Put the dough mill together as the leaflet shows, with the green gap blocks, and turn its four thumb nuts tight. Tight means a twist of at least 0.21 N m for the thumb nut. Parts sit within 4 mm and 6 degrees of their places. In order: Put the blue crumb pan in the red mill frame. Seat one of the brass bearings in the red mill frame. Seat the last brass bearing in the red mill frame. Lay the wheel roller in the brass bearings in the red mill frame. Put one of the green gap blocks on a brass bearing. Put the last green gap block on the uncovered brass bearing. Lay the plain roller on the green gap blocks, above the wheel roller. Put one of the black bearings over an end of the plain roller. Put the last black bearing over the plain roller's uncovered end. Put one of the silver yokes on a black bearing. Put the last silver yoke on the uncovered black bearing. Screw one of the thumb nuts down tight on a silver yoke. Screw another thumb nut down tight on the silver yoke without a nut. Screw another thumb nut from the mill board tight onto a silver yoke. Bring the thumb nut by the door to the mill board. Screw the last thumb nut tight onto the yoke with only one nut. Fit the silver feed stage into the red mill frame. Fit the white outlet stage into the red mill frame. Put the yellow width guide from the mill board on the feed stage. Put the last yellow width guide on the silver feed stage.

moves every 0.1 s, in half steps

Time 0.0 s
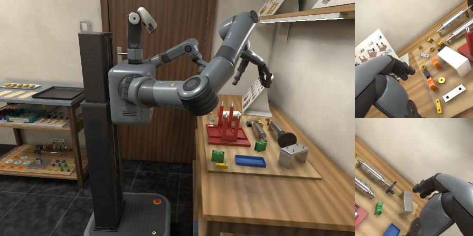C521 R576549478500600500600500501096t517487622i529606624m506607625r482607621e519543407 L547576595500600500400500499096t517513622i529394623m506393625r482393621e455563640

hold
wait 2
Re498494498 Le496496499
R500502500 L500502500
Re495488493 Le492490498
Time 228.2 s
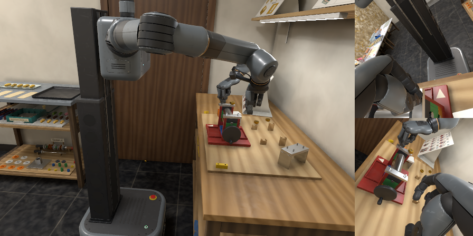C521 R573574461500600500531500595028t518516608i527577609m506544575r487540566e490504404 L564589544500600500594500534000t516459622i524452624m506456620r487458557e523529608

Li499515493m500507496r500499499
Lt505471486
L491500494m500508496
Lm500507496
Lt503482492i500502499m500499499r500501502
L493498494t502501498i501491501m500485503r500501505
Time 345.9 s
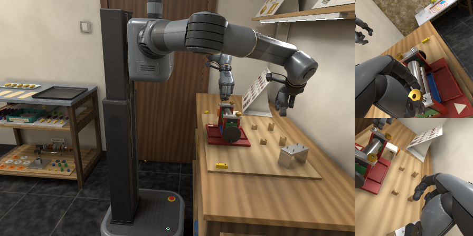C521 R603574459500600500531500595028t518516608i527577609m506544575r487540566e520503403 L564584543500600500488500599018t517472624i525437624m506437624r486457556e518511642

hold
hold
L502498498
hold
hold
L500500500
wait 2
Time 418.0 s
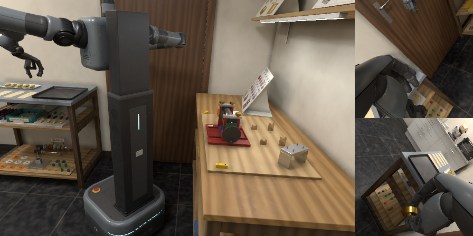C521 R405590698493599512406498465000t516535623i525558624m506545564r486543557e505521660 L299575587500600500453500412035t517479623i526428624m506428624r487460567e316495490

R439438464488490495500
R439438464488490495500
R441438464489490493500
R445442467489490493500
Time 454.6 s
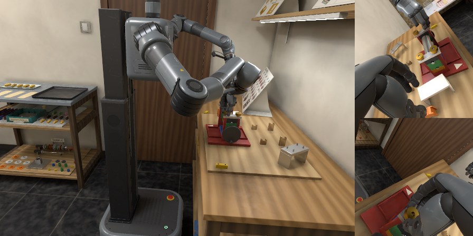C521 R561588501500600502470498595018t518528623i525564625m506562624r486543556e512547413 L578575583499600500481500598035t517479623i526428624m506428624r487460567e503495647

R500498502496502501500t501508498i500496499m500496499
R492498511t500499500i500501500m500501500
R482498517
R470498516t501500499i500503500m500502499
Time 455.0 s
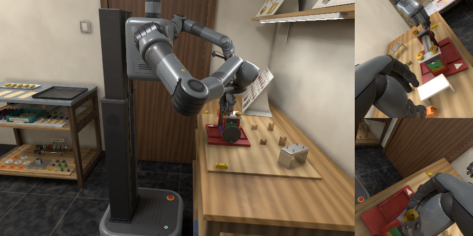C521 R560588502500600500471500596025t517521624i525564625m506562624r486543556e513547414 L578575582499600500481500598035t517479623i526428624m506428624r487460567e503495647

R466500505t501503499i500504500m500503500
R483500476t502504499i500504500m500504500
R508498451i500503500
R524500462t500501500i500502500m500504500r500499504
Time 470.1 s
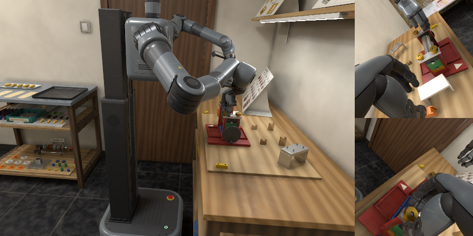C521 R562589501500600500488500599028t516524624i525568625m506569625r487540566e510544410 L578575583499600500481500598035t517479623i526428624m506428624r487460567e503495647

Rt501505500i500495500m500495500
Rt500505500i499495500m500495500
Rt500499500i500499500m500495500
Rt500499500m500495500
Rt501507499i500495499m500497499
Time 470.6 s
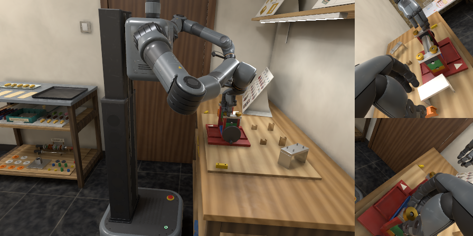C521 R562588501500600500488500599023t516525624i525566625m506563625r487540566e510544410 L578575583499600500481500598035t517479623i526428624m506428624r487460567e503495647

Rt502520495i499489497m500493497r500500498
R500500498500504500500t503526492i499486496m500491495r500500497
R500500498500522500500
R500500498500540500500t503524492i499486496m500490496r500500497
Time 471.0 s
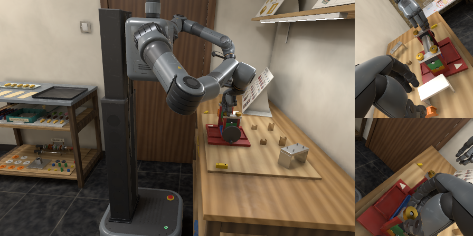C521 R562589501500600500494500600018t515529623i525565625m506562624r487540564e509544410 L578575583499600500481500598035t517479623i526428624m506428624r487460567e503495647

R498500500502550500500m500491496r500500497
R500500500502548500500t506527491i499484495m500489496
R500500500500530500500t509530489i499483494m500487494r500500497
Rt510533487i499482494m500485493
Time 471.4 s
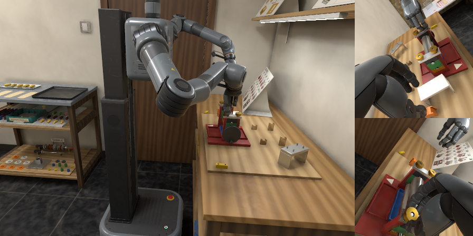C521 R561589501500600500525500597018t512529623i525564625m506563625r487540561e503545408 L578575583500600500481500598035t517479623i526428624m506428624r487460567e503495647

Rr500501497
R502500498500502500500t510533487
Rr500501498
hold
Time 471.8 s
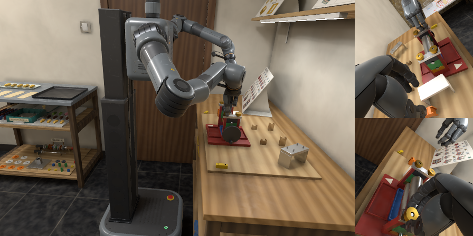C521 R561589501500600500526500597018t513529623i525564625m506563624r487541557e502546408 L578575583500600500481500598035t517479623i526428624m506428624r487460567e503495647

R502500498500502500500
R502500498500516500500t511533486r500502499
R502500498500530500500
R502500498500538500500
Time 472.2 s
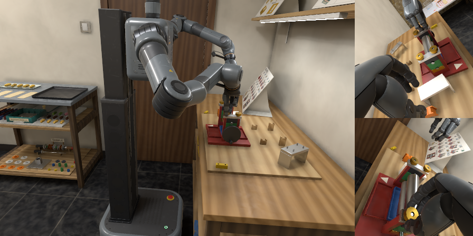C521 R561589501500600501539500592018t514529623i525564625m506563624r486543556e500547407 L578575583499600500481500598035t517479623i526428624m506428624r487460567e503495647

R502500498500536500500
R502500498498524500500
hold
hold
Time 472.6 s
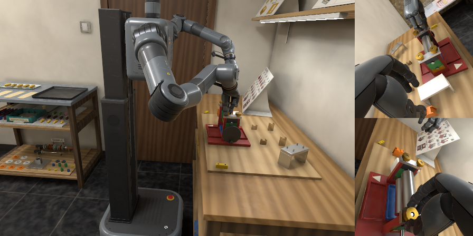C521 R561589501500600500551500586018t514528623i525564625m506563625r486543556e498549408 L578575583500600500481500598035t517479623i526428624m506428624r487460567e503495647

hold
Rt506517495i499491497m500492497
Rt500499500i500499500m500499500
R502498498i500501500m500501500
R502494498t500499500i500502500m500501500
R502484498t501499500i500502500m500502500
R500474498t500498500i500502500m500503500
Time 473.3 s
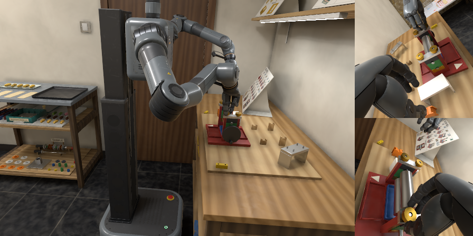C521 R562587501500600500552500586023t514526624i525567625m506565625r486543556e498549408 L578575583499600500481500598035t517479623i526428624m506428624r487460567e503495647

R498468500t501493500i501507500m500508500r500498504
R498470502t502494500i501506499r500499505
R500482502t502497500r500499505
R500494500r500499506
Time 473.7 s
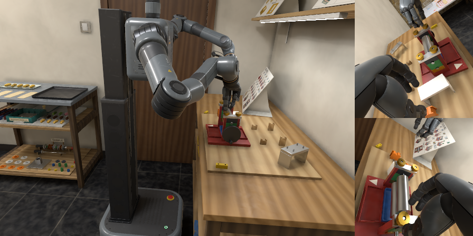C521 R562581501500600500552500586036t516520624i526573625m506572625r487542561e500547407 L578575583499600500481500598035t517479623i526428624m506428624r487460567e503495647

hold
Rr500499504
hold
Rt500493501i501509500m500504500r500500502
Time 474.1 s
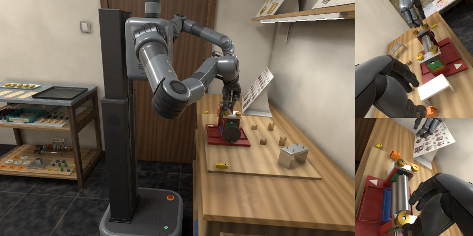C521 R562581501500600500552500586036t516521624i526573624m506573625r487540566e500547407 L578575583499600500481500598035t517479623i526428624m506428624r487460567e503495647

Rt500475500i503528497m500519499r500500513
Rt500455492i504541491m500538494r499525542
Rt501454485i505544484m500545487r495562546
Rt501466483i503528487m500538485r492588521
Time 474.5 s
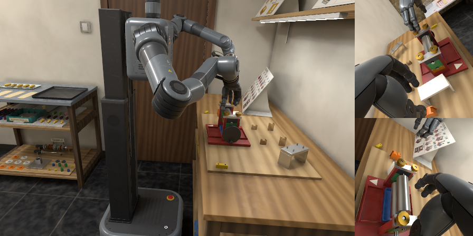C521 R562581501500600500552500586096t517474616i531620614m506615617r484579615e500547407 L578575583499600500481500598035t517479623i526428624m506428624r487460567e503495647

Ri502516490
Rt500491492i501506495m500511493
Rr499510494
hold
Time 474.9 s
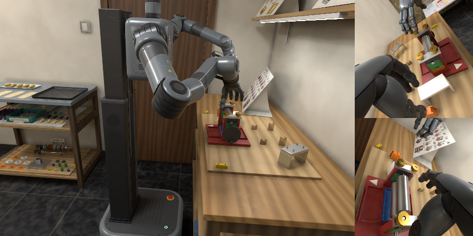C521 R562581501500600500552500586096t517463607i532629607m506631608r480630604e500547407 L578575583499600500481500598035t517479623i526428624m506428624r487460567e503495647

R503500496t500504502i499496504m500495504r500496504
R514504491500504500500t500507507i499490508m500493506
R533512480500508500500t500507507i499495504m500495504r501495505
R554520468500512500500i499495504m500495504r501494504
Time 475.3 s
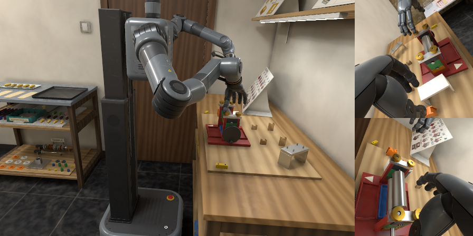C521 R566583498500600500555500584096t517470613i531622612m506625613r480625609e500547407 L578575583500600500481500598035t517479623i526428624m506428624r487460567e503495647

R572526460502516500500t500503502i500500501m500499500r501495504
R588530451502520500500t499508504i500496502m500498501
R595532446500522498500t500501501i500498501m500498502
R597534445498522498500t500505502i500495502m500498501
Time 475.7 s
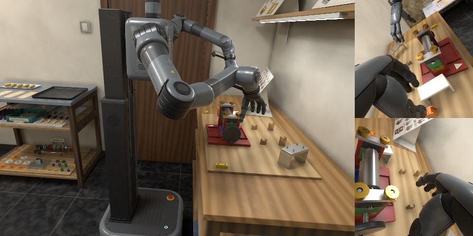C521 R585590487500600500567500575096t517475616i531619614m506622615r481621613e503548409 L578575583500600500481500598035t517479623i526428624m506428624r487460567e503495647

R597536445500522500500t500511505i500493504m500496502
R600534443500522500500t500498499i500501500m500499501
R600534443500524498500t499500500i500501500m500499501
R597536445498524498500t500491495i500504498m500501500
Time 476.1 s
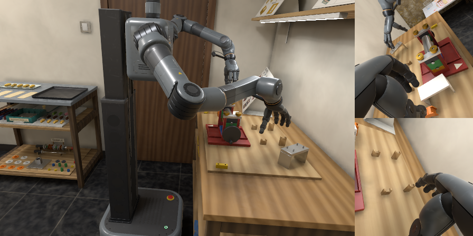C521 R606597475499600501578500562096t516477617i530618616m506620616r481621613e510550414 L578575583500600500481500598035t517479623i526428624m506428624r487460567e503495647

R593534446498522498500t500495497i500502499
R584530452498520498500
R570524459500516498500
R551516472500512498500
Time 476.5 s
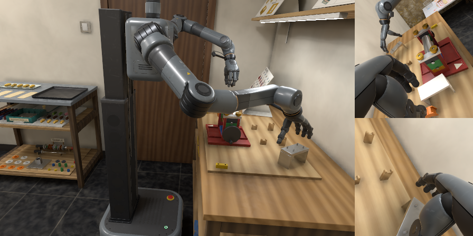C521 R623603465499600501586500552096t517475616i531620615m506621616r481621613e519550421 L578575583499600500481500598035t517479623i526428624m506428624r487460567e503495647

R530510484498508498500
R511504494
R502500498
hold
hold
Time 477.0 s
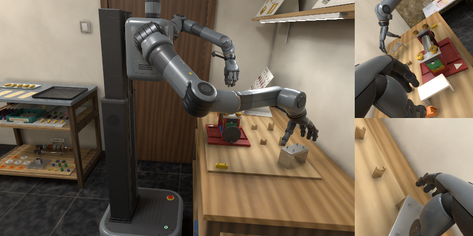C521 R626604464500600500587500549096t517475616i531620615m506621616r481621613e521550423 L578575583499600500481500598035t517479623i526428624m506428624r487460567e503495647

R500516500t500503500i500496503m500496503r501495503
R500532500t500504501i499495504
R498540500m500496503
R500538500t500505502i500496502m500498501r500498501
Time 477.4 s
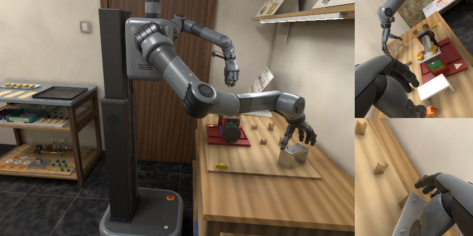C521 R626610464500600500587500549096t517479617i530615618m506617619r481616615e521552424 L578575583499600500481500598035t517479623i526428624m506428624r487460567e503495647

R500530500t500499500i500499500m500499501
R500518500t500499500
Rt500498499
hold
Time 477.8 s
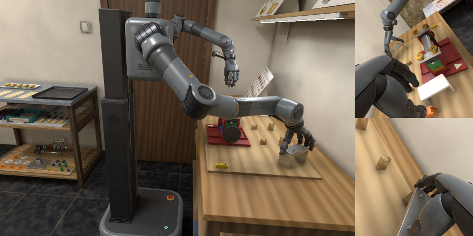C521 R626614464500600500587500549096t517479617i530614618m506616619r481615616e521554426 L578575583499600500481500598035t517479623i526428624m506428624r487460567e503495647

hold
R500500500t500504502i500496503m500495503r500496503
Rt500505503
Ri499495503m500495503r500496503
Rt500502501i500499500m500495503r501495503
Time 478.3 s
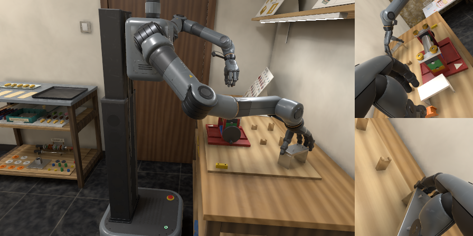C521 R626614464500600500587500549096t517481619i530613620m506611622r482612619e521554426 L578575583499600500481500598035t517479623i526428624m506428624r487460567e503495647

Rt500494497m500495502r501494502
Rm500495502r501494502
Rt500506502i500495502m500499500r500499500
Rt500513505i499493503m500499500r500497501
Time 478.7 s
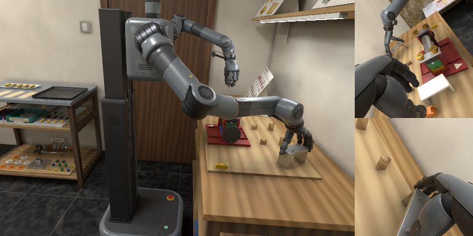C521 R626614464500600500587500549096t517478617i530611620m506607624r482606621e521554426 L578575583499600500481500598035t517479623i526428624m506428624r487460567e503495647

Rt500518506i499491504m500498500
Rt500514504m500496500r500496501
Ri499491503
Rt500511503m500495500r500498501
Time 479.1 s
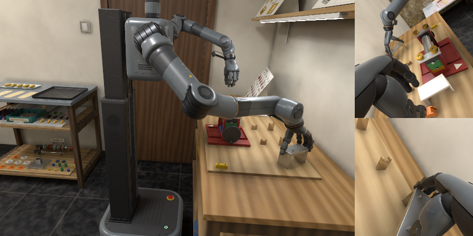C521 R626614464500600500587500549096t517484620i530612621m506609624r482608620e521553426 L578575583500600500481500598035t517479623i526428624m506428624r487460567e503495647

hold
hold
R500496500m500494501r500495501
R500490500
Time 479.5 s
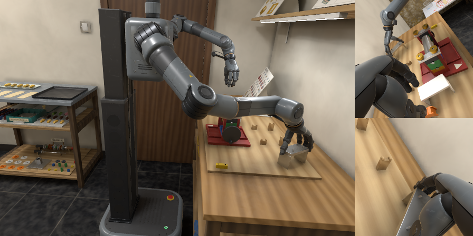C521 R626614464500600500587500549096t517484620i530611621m506609623r482608620e521553426 L578575583499600500481500598035t517479623i526428624m506428624r487460567e503495647

R500478500
R500460502t498509502r500496501
R492434507500498500500
R481414512500494500500
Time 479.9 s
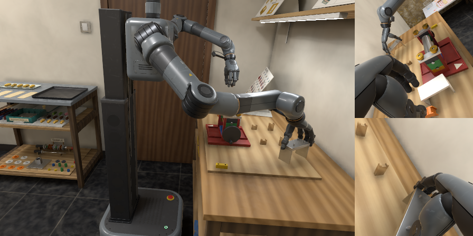C521 R625606464500600500587500550096t517484620i530611621m506609623r482608620e521551423 L578575583499600500481500598035t517479623i526428624m506428624r487460567e503495647

R459414528500484500500
R440424545500476500500
R420440559500472500500
R411452565500468500500
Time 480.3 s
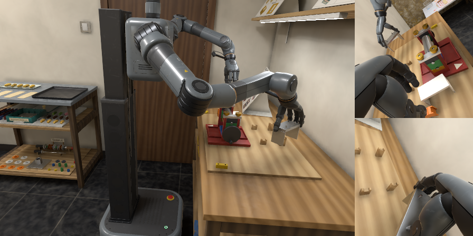C521 R614590473501600500578499562096t517484620i530611621m506609623r482609620e516548416 L578575583499600500481500598035t517479623i526428624m506428624r487460567e503495647

R406458568500466502500t498508502
R408458569500466502500
R408458569502466502500
R406460568502466502500
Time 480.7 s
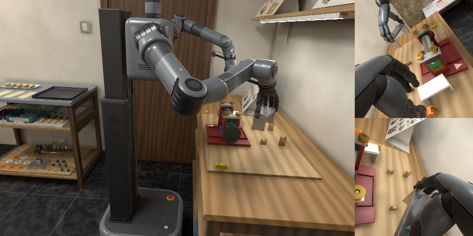C521 R594581488501600500561500580096t517484620i530611621m506609623r482609620e512546412 L578575583499600500481500598035t517479623i526428624m506428624r487460567e503495647

R406458568500466502500
R408458569500466502500
R408458571500466502500
R408458571500466500500
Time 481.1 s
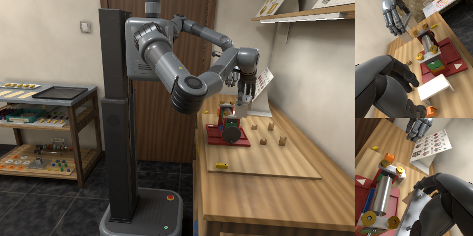C521 R574572502500600500539500592096t517484620i530611621m506609623r482609620e512544412 L578575583499600500481500598035t517479623i526428624m506428624r487460567e503495647

R408458571502468500500
R411460565502468502500
R430470551500474502500t499508502m500493502
R452480535500482500500
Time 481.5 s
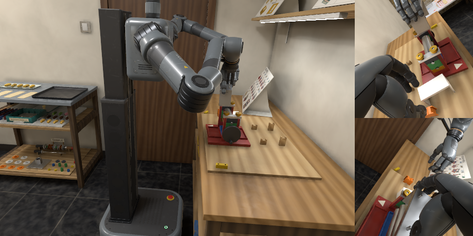C521 R557564515501600500518500598096t517484620i530611621m506609624r482609620e518544415 L578575583499600500481500598035t517479623i526428624m506428624r487460567e503495647

R464486527500486500500
R464488527500488502500e503570556
R466502524500488502500e477624591
R471524522502490500500e457618589
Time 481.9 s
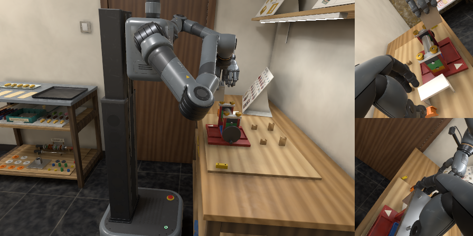C521 R549563521500600500509500600096t517484620i530611621m506609624r482608620e517557426 L578575582499600500481500598035t517479623i526428624m506428624r487460567e503495647

R480550516500494500500e451574547
R490570508e453538511
R498578500500498500500e455520491
R500580498
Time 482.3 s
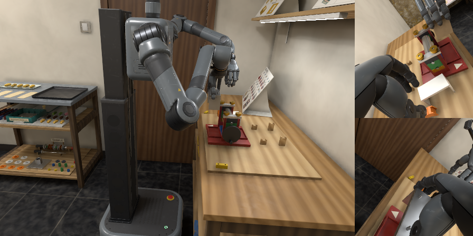C521 R546576523500600500505500600096t517484620i530611621m506609624r482608620e507568431 L578575583499600500481500598035t517479623i526428624m506428624r487460567e503495647

R500580500
R500580502
R500580500
R500576498
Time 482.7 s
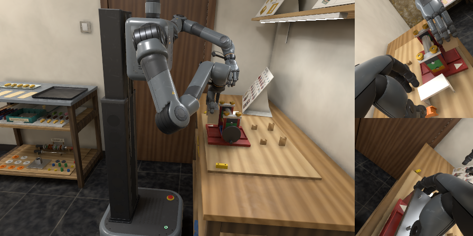C521 R546594523500600500505500600096t517484620i530611621m506609624r482608620e500570429 L578575583499600500481500598035t517479623i526428624m506428624r487460567e503495647

R500564498
R500546500
R500524502
hold
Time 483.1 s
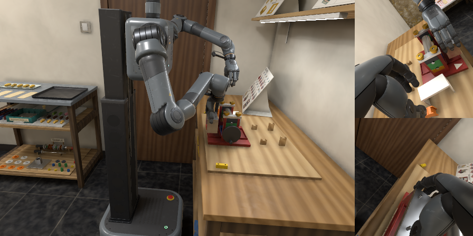C521 R546604523500600500505500600096t517484620i530611621m506609624r482608620e496571429 L578575583499600500481500598035t517479623i526428624m506428624r487460567e503495647

R498500500
hold
Rt500508502r501495502
hold
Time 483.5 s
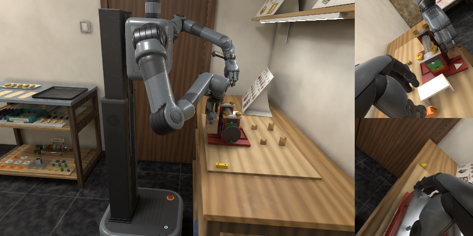C521 R546605523500600500505500600096t517484620i530611621m506609624r482609620e496571429 L578575583499600500481500598035t517479623i526428624m506428624r487460567e503495647

R504500501
R512500500499500504500t499508502r501493502
R520502500501498506500
R525504499
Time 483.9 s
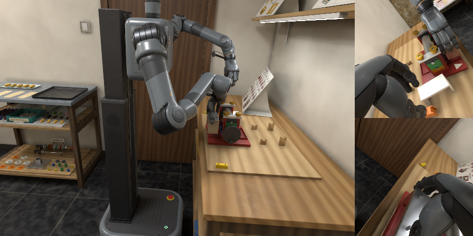C521 R548605523497600500504500600096t518483620i530611621m506608624r482608621e498571430 L578575583499600500481500598035t517479623i526428624m506428624r487460567e503495647

R521504498
hold
R502498500500500500500
hold
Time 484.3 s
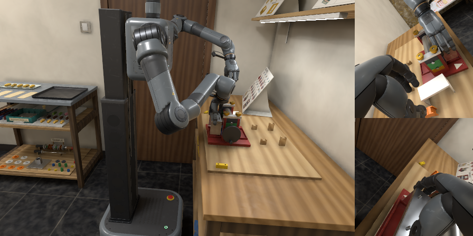C521 R551606523497600500504500600096t518483620i530611621m506608624r482608621e500571430 L578575583499600500481500598035t517479623i526428624m506428624r487460567e503495647

hold
R500502500
R500504498500498498500
R498506498
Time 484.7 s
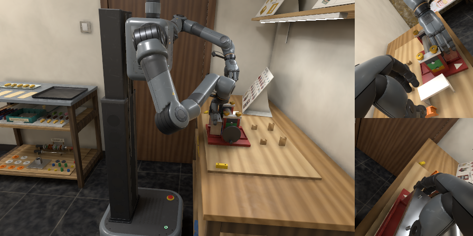C521 R551606523497600500504500600096t518483620i530611621m506608624r482608621e500571430 L578575583499600500481500598035t517479623i526428624m506428624r487460567e503495647

R498510500t497509502r501494502
R500512500
R500510500
R500510500
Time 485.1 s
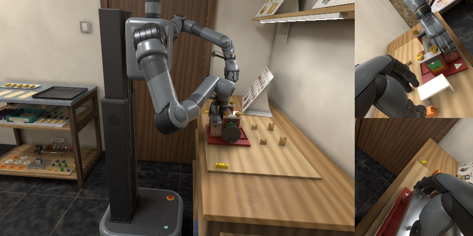C521 R551608523497600501503500600096t517484620i530611621m506609624r482608621e500571430 L578575583499600500481500598035t517479623i526428624m506428624r487460567e503495647

R500508500
R500504500
hold
hold
Lt499502500i500496500m500499500
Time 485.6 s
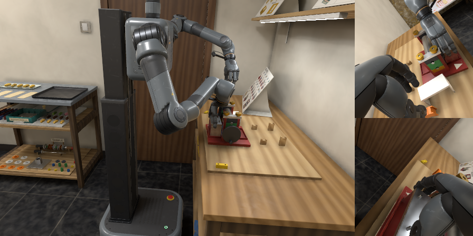C521 R551610523497600500503500600096t517484620i530611621m506609624r482608621e499571430 L578575583499600500481500598035t517479623i526428624m506428624r487460567e503495647

Lt499515502i502481500m500489501r500500505
Lt499532498i504461493m500470497r500490528
Lt500549487i505454486m500453489r497453547
Lt501542483i504462483m500458486r494425536
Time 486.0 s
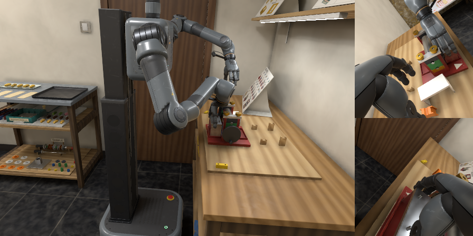C521 R551610523498600500503500600096t517484620i530611621m506609624r482608621e499571430 L578575583499600500481500598096t516510623i529392619m506399622r487450597e503495647

Lt501527484i502479487r494426511
Lm500486492r496456493
Lt500504496m500493495r498483493
Lr499490494
